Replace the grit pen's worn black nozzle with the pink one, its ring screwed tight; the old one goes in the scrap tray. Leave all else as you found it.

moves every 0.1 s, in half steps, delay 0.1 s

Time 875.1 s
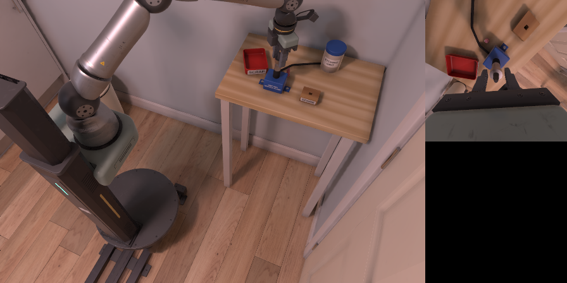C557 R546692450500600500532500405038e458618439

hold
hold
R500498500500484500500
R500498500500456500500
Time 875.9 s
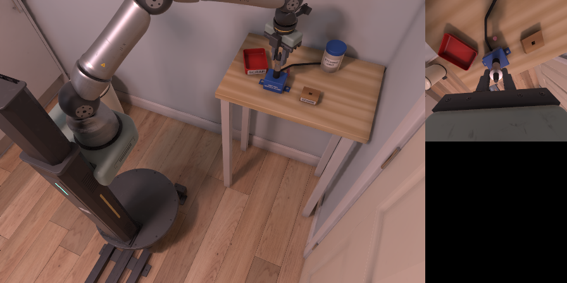C557 R547692449500600500574500433027e458617435

R500498500500392500500
R500498500500392500500
R500498500500390500500
R498498501500390500500
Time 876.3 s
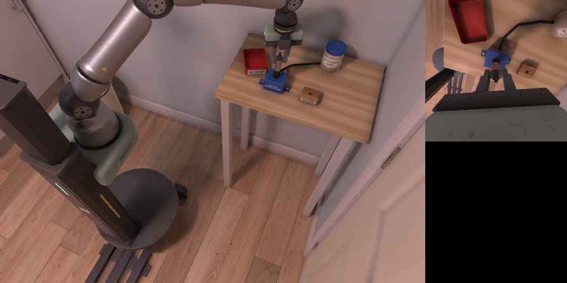C557 R547692449500600500599500510027e460617431

R498498501500392500500
R498498501500392500500
R498496501500392500500
R498496501500390500500e506498473
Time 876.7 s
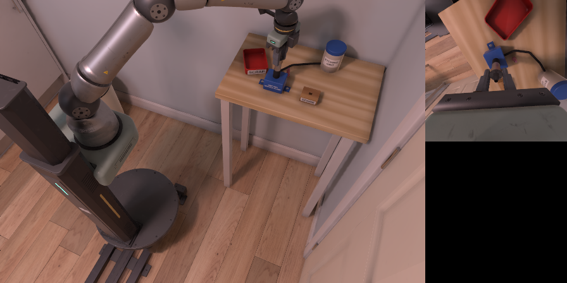C557 R547692450500600500559500581027e461616426

R498496501500390500500
R497496499500392500500
R497496499500392500500
R497496499500392500500
